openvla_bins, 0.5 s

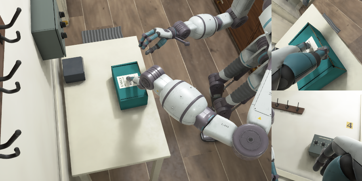R 53 -219 1481, -73 68 4, -42 -41 -81, 38, tips 21 29 153, 30 87 155, 5 88 155. L 11 42 1400, -19 77 61, 33 63 -70, 59, tips 88 -108 106, 47 -180 115, 8 -194 121. Base. Camera 1331, 1 -53 -85

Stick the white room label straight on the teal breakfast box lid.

128 128 128 128 128 128 82 128 128 128 128 128 128 128 128 128 130 145 140 127 126 129 125 128 128 128 128 128 128 128 128 128 128 128 128
